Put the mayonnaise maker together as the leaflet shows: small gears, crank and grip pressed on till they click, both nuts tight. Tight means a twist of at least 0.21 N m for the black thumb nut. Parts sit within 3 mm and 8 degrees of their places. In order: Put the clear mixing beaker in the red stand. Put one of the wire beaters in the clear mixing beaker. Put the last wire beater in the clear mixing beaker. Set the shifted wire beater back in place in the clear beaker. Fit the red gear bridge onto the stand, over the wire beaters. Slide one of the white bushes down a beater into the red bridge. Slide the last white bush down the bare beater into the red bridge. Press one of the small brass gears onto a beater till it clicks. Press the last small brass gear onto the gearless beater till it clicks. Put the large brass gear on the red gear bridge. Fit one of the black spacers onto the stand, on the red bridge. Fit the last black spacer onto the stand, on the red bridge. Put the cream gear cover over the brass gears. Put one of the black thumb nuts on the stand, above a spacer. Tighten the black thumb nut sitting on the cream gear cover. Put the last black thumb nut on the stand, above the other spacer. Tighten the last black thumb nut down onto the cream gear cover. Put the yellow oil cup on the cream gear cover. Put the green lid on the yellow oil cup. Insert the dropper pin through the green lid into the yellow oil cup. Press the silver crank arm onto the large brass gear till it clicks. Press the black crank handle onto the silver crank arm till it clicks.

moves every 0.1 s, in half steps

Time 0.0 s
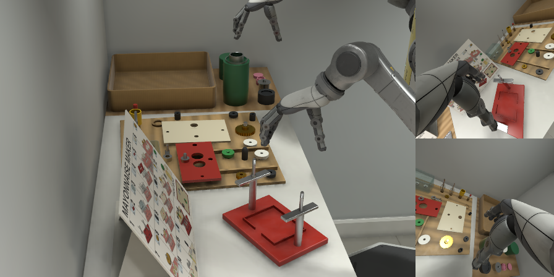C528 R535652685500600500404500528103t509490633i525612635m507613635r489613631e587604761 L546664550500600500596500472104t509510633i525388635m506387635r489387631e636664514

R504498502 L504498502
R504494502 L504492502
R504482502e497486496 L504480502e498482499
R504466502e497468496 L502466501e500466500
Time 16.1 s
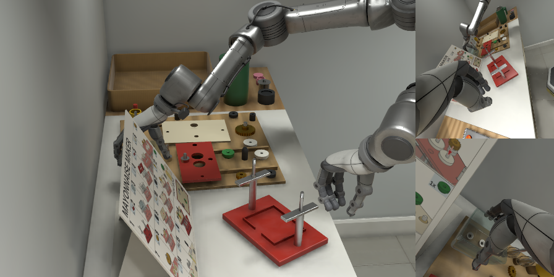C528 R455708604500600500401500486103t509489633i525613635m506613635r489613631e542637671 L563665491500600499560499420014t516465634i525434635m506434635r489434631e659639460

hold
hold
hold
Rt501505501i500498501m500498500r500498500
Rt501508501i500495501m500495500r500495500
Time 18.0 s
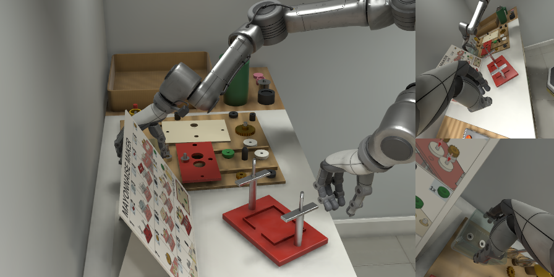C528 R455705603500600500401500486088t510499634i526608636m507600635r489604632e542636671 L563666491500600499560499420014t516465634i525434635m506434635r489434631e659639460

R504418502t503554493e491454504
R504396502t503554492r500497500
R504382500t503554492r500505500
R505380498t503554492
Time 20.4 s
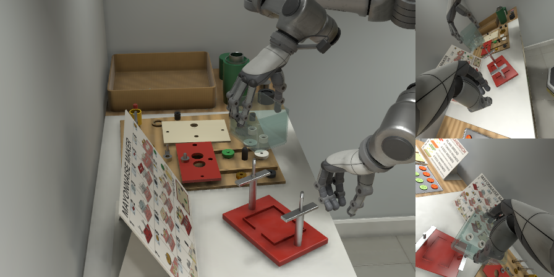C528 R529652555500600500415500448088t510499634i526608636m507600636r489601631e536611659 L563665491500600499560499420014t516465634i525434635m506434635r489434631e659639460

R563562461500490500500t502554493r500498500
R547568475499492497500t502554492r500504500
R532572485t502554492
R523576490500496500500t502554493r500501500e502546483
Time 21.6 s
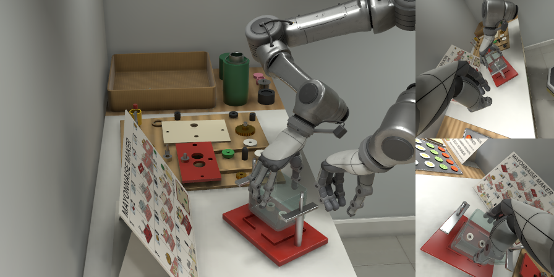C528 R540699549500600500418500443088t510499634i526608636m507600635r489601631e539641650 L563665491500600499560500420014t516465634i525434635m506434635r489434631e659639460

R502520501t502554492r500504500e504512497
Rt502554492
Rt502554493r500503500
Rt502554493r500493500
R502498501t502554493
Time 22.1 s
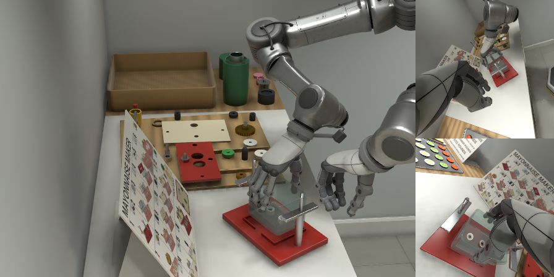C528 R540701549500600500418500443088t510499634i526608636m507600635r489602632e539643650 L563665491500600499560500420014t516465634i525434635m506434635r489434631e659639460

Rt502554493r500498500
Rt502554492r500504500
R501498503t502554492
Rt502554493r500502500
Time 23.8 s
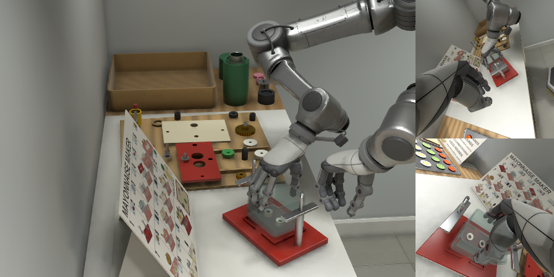C528 R539702548495600497417494445088t510499634i525608636m507600635r489601632e540645651 L563665491500600500560500420014t516465634i525434635m506434635r489434631e659639460

R499498502498500490500t501554492r500504500
R497498501499500488500t501554492
R496500503500500491500t501554493r500497500
R499500502500500496500t501554493r500493500
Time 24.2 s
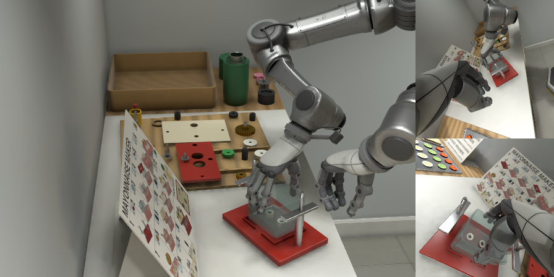C528 R539702548502600497417500445088t510499634i525608636m507600635r489604632e540644652 L563665491500600499560500420014t516465634i525434635m506434635r489434631e659639460

R499502502t501554493
R499502502t501554492r500504500
R498502504t501554492
R496500503t501554493
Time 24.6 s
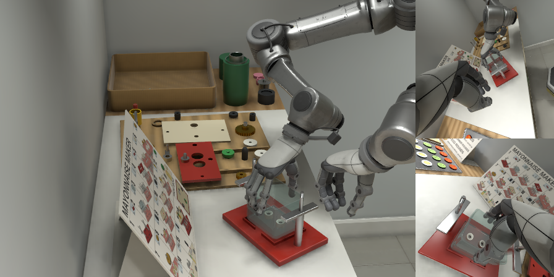C528 R538703549503600497417500445088t510499634i525608636m507600635r489604632e540645652 L563665491500600500560500420014t516465634i525434635m506434635r489434631e659639460

R496498503t501553493r500493500
Rt501553493r500493500
R499498502499500502500t501554493r500496500
R502500501500500504500t501554493r500504500
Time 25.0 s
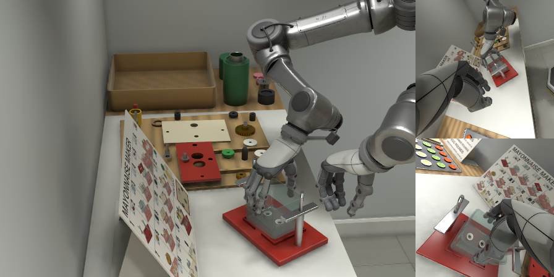C528 R538704549503600497417501445088t510499634i525608636m507600635r489600632e540645653 L563665491500600499560500420014t516465634i525434635m506434635r489434631e659639460

R504500502t501554493
R504502500501500507500t501554493
R506504501501500507500t501554493r500493500
R506504501501502507500t501554493r500493500
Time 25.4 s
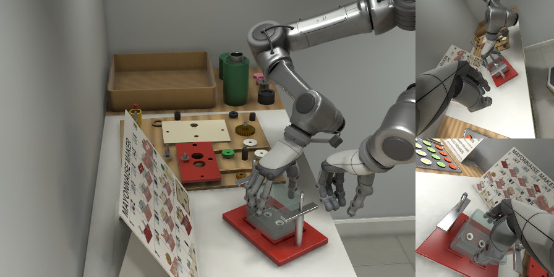C528 R538704549499600497417498444088t510499634i525608636m507599635r489604632e541646652 L563665491500600500560500420014t516465634i525434635m506434635r489434631e659639460

R507502499499500506500t501554493r500497500
R507502499499500506500t501554493r500505500
R506504501t501554493
R504506500t501554493r500502500
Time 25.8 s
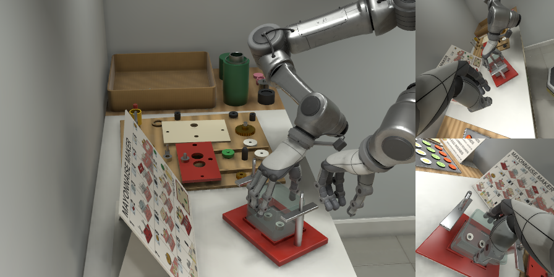C528 R539705549495600497417494445088t510499634i525608636m507600635r489604632e541648651 L563665491500600499560500420014t516465634i525434635m506434635r489434631e659639460

R504506500t501554493r500493500
R502498501t501554493i497471503
Rt501554493r500498500
Rt501554493i497470503r500505500
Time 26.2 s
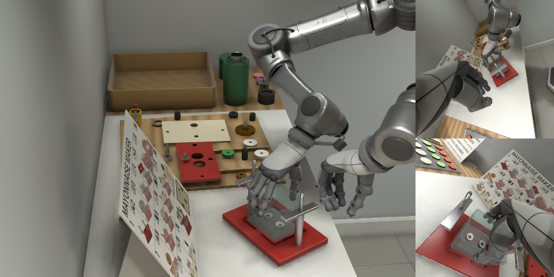C528 R539705548496600497417495445088t510499634i525608636m507599635r489600632e541648651 L563666491500600500560500420014t516465634i525434635m506434635r489434631e659639460

Rt501554493
Rt500554493r500501500
Rt500554493r500493500
R500500500t500549494i498474503m500491499r500494500
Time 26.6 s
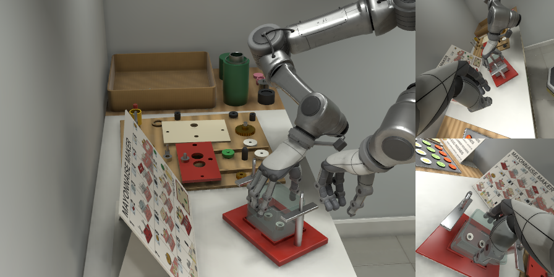C528 R539705549496600497417495445088t510499634i525608636m507599635r489601632e541648651 L563665491500600499560500420014t516465634i525434635m506434635r489434631e659639460

Rt499522501i499488503m500496500r500500501
Rt500500501i500501500m500501500r500504500
Rt500499500r500504500
Ri500501500m500501500r500504499
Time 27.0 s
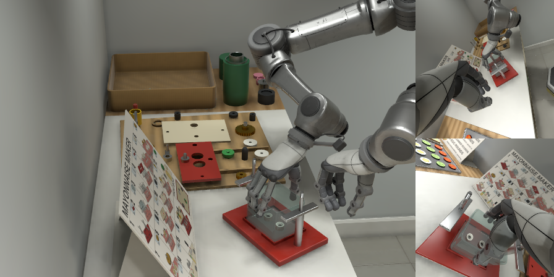C528 R539705548496600497417495445093t510496633i525609636m507601635r489604632e541648651 L563666491500600500560500420014t516465634i525434635m506434635r489434631e659639460

Rt500501500m500501500r500503500
Rt500499500m500502500r500503500
R503498504t499495500m500506500r500506500
Rt499492499i499502500m500511500r500506500
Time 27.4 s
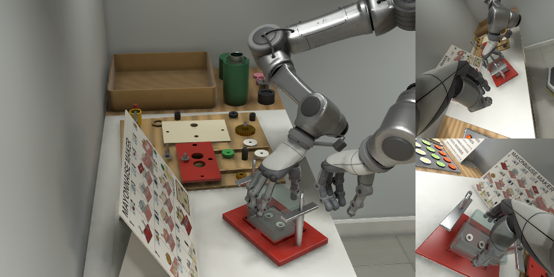C528 R539705549495600497417494445099t509491633i525609636m507605636r489610632e541648651 L563665491500600500560500420014t516465634i525434635m506434635r489434631e659639460

Ri499503499
Rt500498499i499504499
Rt500501500i500502499
Rt500502501
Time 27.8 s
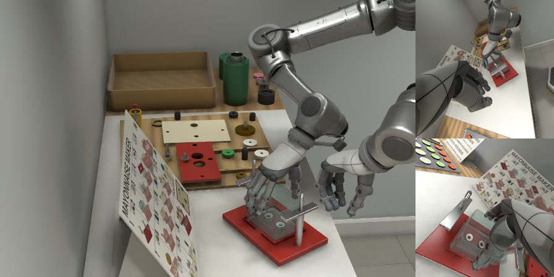C528 R539705549495600497417494445103t509489632i524611635m507613636r489613632e541648651 L563665491500600499560500420014t516465634i525434635m506434635r489434631e659639460

R502488501
R502474501
R502458501i501504499
R502450501
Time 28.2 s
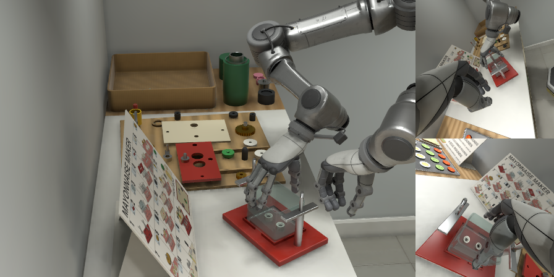C528 R539699549495600496417494445103t509490633i525610636m507613636r489613632e540645651 L563665491500600500560500420014t516465634i525434635m506434635r489434631e659639460

R504456502
R502468501i500501500
R502480501
R502492501
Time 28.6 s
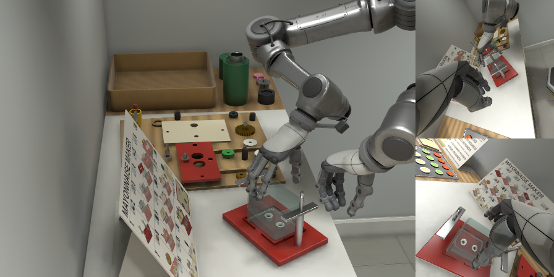C528 R539694549495600497417494445103t509490633i525612635m507613636r489613632e539642651 L563665491500600500560500420014t516465634i525434635m506434635r489434631e659639460

hold
R502498501
hold
hold
hold
R501498503
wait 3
Ri499500500m499497500
Ri497500500m498475497r499486501
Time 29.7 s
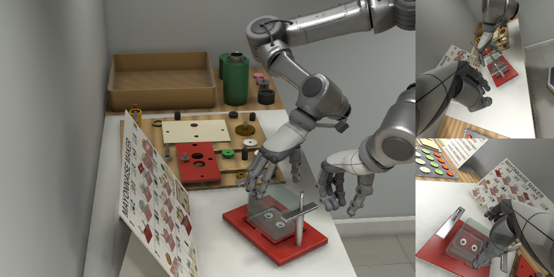C528 R539694549495600497417494445103t509490633i524612635m506610635r489612632e539642651 L563665491500600500560500420014t516465634i525434635m506434635r489434631e659639460

Ri494500500m498446478r499457492
Ri493500499m500445457r500435463
Rm502465455r501450444
Rr502477455
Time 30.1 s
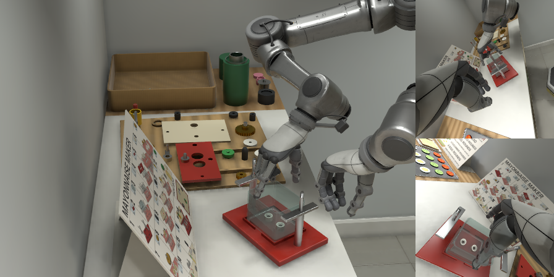C528 R539694549495600497417494445074t509490633i517612634m506549590r488544585e539642651 L563665491500600499560500420014t516465634i525434635m506434635r489434631e659639460

Ri499500500
Rm500499493r501499493
Rr500501495
hold
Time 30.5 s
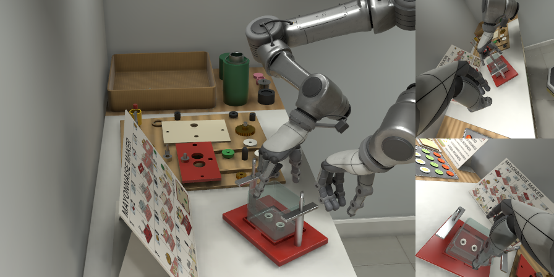C528 R539694549495600497417494445073t509490633i516612634m506547581r489543572e539642651 L563665491500600500560500420014t516465634i525434635m506434635r489434631e659639460

Rt501503501i500497501
R501482503t501506501i500491501e495482497
R497460505t502509501i500488501
R480448521t502510500i500488500
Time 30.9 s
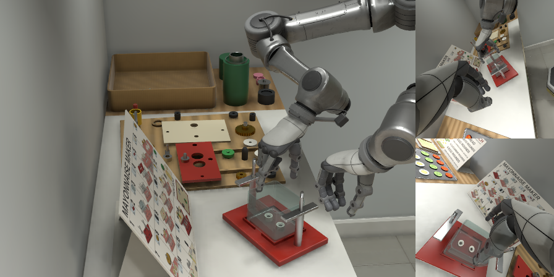C528 R538688549495600497417494445060t510498634i517601635m506547580r489544571e538638652 L563666491500600500560500420014t516465634i525434635m506434635r489434631e659639460

R460448542501498498500t502510500i500490498
R439460561t502509498i500490495
R427476570501498498500t502509495i500490492
R423490575t503510491i500491490e514460582
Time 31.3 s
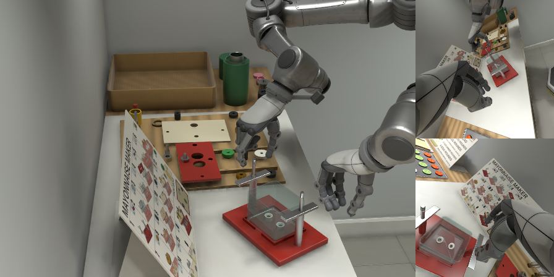C528 R524682562496600497417496444039t512511631i517586628m506547580r489544571e539630665 L563665491500600500560500420014t516465634i525434635m506434635r489434631e659639460

R422498576500498500500t502510490i500491493e517462575
R422502576500498500500t502510493i500491497
R423502575500498500500t502509497i501490500
R423502575500498500500t501507499i500495500
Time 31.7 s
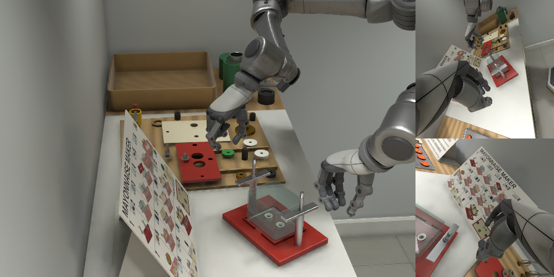C528 R507682578497600498418496442021t515523622i517575624m506547580r489544571e543622681 L563665491500600500560500420014t516465634i525434635m506434635r489434631e659639460

R423500575500498500500t501505500i501495500
R423500575500498500500t501504500
R423500573500498500500t500502500e513474527
R423502573t501504500
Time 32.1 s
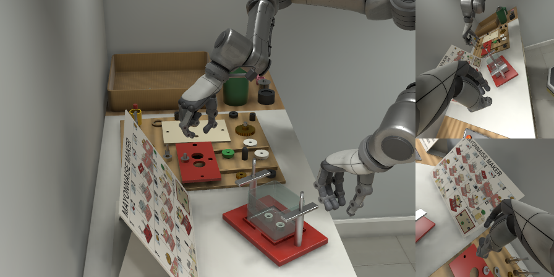C528 R490683594498600498419497441015t516528622i518572624m506547580r489544571e547617690 L563665491500600499560500420014t516465634i525434635m506434635r489434631e659639460

R423500573502498501500t500504499i500495498
R423500575t500501500i500499500
R423500575500498500500t500501500i500501500
R425500574i500501501
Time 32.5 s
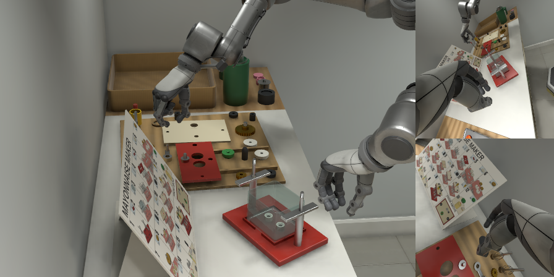C528 R473684610498600498421498439012t516530622i518571624m506547580r489544571e549613693 L563665491500600499560499420014t516465634i525434635m506434635r489434631e659639460

R423500573502498501500
R423502573
R424504571
R429508567500498500500e482512470
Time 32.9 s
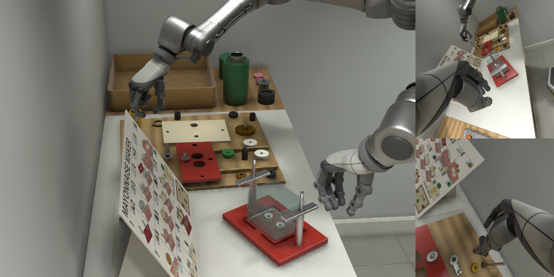C528 R458685623499600499421498439012t516531622i518571624m506547580r489544571e548613691 L563665491500600499560499420014t516465634i525434635m506434635r489434631e659639460

R436514561e477516461
R456522545e480524465
R478526525
R493518510
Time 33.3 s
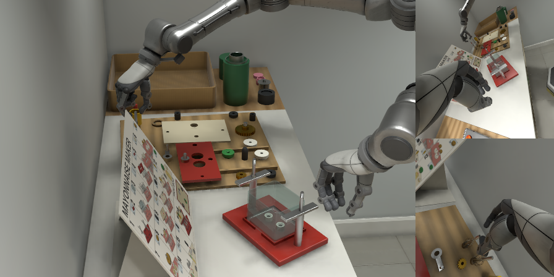C528 R448691633499600498422498438012t516531622i518571624m506547580r489544571e545617686 L563666491500600499560499420014t516465634i525434635m506434635r489434631e659639460

R501506503
R504500500502500501500
R505498498
hold
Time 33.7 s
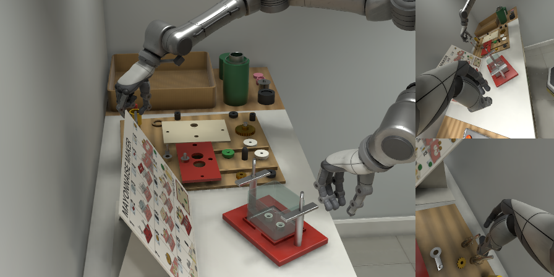C528 R448691634499600499422498438012t516531622i518571624m506547580r489544571e545617686 L563665491500600499560499420014t516465634i525434635m506434635r489434631e659639460

hold
R505496498
R506494497
hold
hold
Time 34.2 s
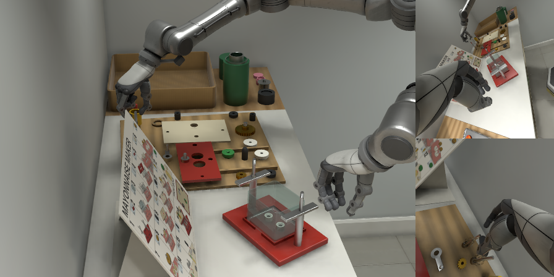C528 R448691633499600499422498438012t516531622i518571624m506547580r489544571e545617686 L563665491500600499560499420014t516465634i525434635m506434635r489434631e659639460

hold
R504508502497500505500
R503520504495500509500
R504528505
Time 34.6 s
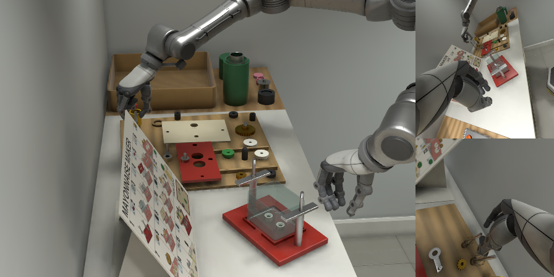C528 R447694634495600497422495438012t516531622i518571624m506547580r489544571e546618687 L563665491500600499560499420014t516465634i525434635m506434635r489434631e659639460

R504530502498500504500
R503528499
R503522499
R504510500
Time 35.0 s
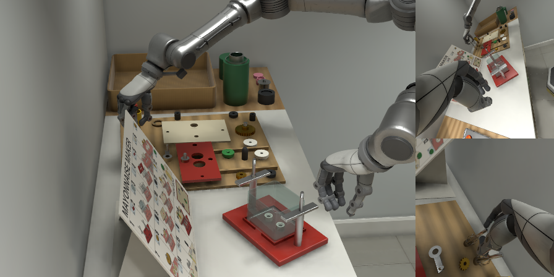C528 R447700634495600497422494438012t516531622i518571624m506547580r489544571e546622686 L563666491500600499560499420014t516465634i525434635m506434635r489434631e659639460

hold
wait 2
Rt500501500i500498499
Rt501504501i500495500
Rt501504500i500495500
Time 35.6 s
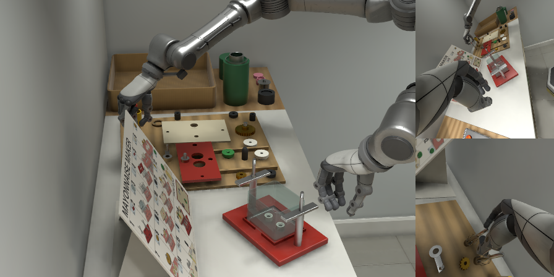C528 R448700634494600497422494438011t517531622i518570624m506547580r489544571e546622686 L563665491500600499560499420014t516465634i525434635m506434635r489434631e659639460

Rt501505500i500495500
Rt501505500i501494500
Rt501505500
Rt501505500i501494500
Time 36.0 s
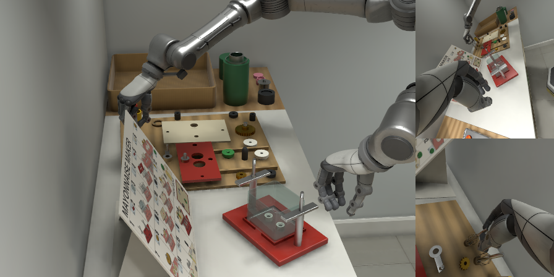C528 R448700634494600497422494438001t517537622i519564624m506547580r489544571e546622686 L563665491500600499560499420014t516465634i525434635m506434635r489434631e659639460

Rt501505500i500494500
Rt500501500i500499499
Rt501505498i501494496m500500499r500500499
Rt501511495i502489493m501500497r500500497
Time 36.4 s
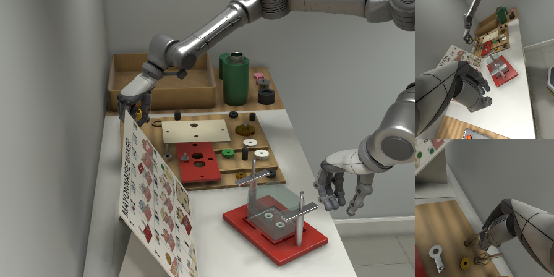C528 R448700634494600497422494438000t518540623i519561624m506547580r489544571e546622686 L563665491500600499560499420014t516465634i525434635m506434635r489434631e659639460

Rt501515494i502486492r500500497
Rt501514494m500500497r500500497
Rt501514494m500500497r500500497
Rt501513494m500500497r500500497
